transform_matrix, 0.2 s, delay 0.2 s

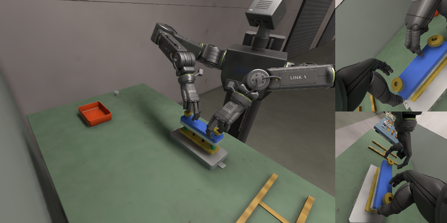R 498 -132 989, 1 0 -100, 65 76 0, 61, tips 15 2 105, 20 76 106, 5 76 105, -9 34 56, -18 33 50. L 551 -7 989, 1 0 -100, -89 47 -1, 60, tips 10 -3 104, 20 -76 106, 5 -76 105, -8 -34 56, -18 -33 50. Camera 1062 68 1368, -74 -40 -54, -51 86 7
right matrix: -0.762 0.647 0.009 0.498 0.647 0.762 -0.002 -0.132 -0.008 0.004 -1.000 0.989; gripper: 0.061; thumb: 0.015 0.002 0.105; index: 0.020 0.076 0.106; middle: 0.005 0.076 0.105; ring: -0.009 0.034 0.056; little: -0.018 0.033 0.050
left matrix: -0.465 -0.885 0.005 0.551 -0.885 0.465 -0.004 -0.007 0.001 -0.006 -1.000 0.989; gripper: 0.060; thumb: 0.010 -0.003 0.104; index: 0.020 -0.076 0.106; middle: 0.005 -0.076 0.105; ring: -0.008 -0.034 0.056; little: -0.018 -0.033 0.050

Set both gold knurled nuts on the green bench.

right matrix: -0.764 0.646 0.002 0.499 0.646 0.764 -0.003 -0.144 -0.004 -0.001 -1.000 0.989; thumb: 0.013 0.002 0.105
left matrix: -0.466 -0.885 -0.001 0.541 -0.885 0.466 0.000 -0.008 0.000 0.001 -1.000 0.989; gripper: 0.061; thumb: 0.012 -0.003 0.105; ring: -0.009 -0.034 0.055; little: -0.018 -0.033 0.049
